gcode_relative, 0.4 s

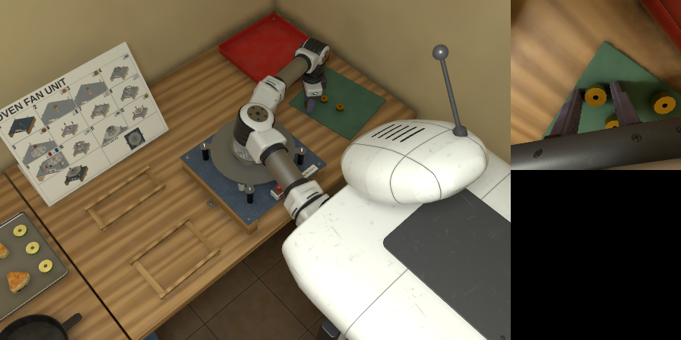R 717 -393 22, 0 0 -100, 83 -56 0, 39. Base. Camera -26 486 1311, 42 -37 -83, -66 -75 0

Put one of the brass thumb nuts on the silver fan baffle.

G91 G1 X0.0 Y0.0 Z0.0 A0.0 B0.0 C0.0 S0.0
